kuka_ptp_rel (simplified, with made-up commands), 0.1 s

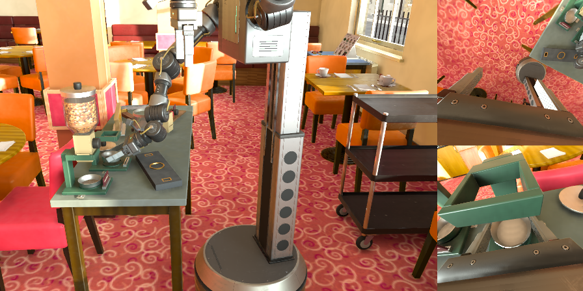R joints 53 -5 -127 50 -1 -67 -48, 620 -37 50, 88 -14 -46, -16 -99 0, 78. L joints -16 131 12 114 -65 33 132, 406 489 516, 0 0 -100, 0 -100 0, 110. Torso joints 913. Base. Camera 584 1456 668, -25 -89 -37, -96 27 1

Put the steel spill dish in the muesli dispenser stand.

R: PTP_REL {A1 -0.43, A2 -0.39, A3 -0.18, A4 -1.01, A5 0.04, A6 0.38, A7 0.01}
R: GRIP(73.9)
